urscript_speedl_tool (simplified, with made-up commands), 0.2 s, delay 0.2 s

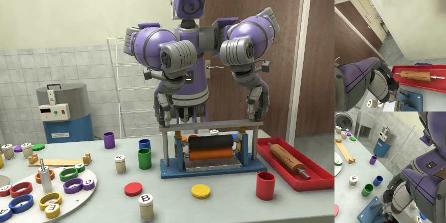R -21 215 657, 0 100 1, -31 -1 95, 44, tips 15 17 124, 24 76 125, 6 76 125, -10 40 66. L 272 214 672, 0 100 0, -73 0 -68, 44, tips 15 -18 124, 24 -76 125, 6 -76 125, -10 -40 66. Base. Camera 1190, -1 28 96, 100 5 0

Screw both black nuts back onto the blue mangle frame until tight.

right: speedl(in_tool([0.000, -0.002, -0.003, 0.01, -0.02, 0.02]), a=5)
right: rq_move(199)
right: set_thumb([0.000, 0.045, 0.000])
right: set_index([0.000, -0.043, 0.000])
right: set_middle([0.000, -0.044, 0.000])
right: set_ring([0.000, 0.000, 0.000])
left: speedl(in_tool([0.001, 0.000, 0.002, 0.00, 0.00, 0.02]), a=5)
left: rq_move(196)
left: set_thumb([0.000, -0.043, 0.000])
left: set_index([0.000, 0.045, 0.000])
left: set_middle([0.000, 0.048, 0.000])
left: set_ring([0.000, 0.000, 0.000])
set_base([0.000, 0.000, 0.00])
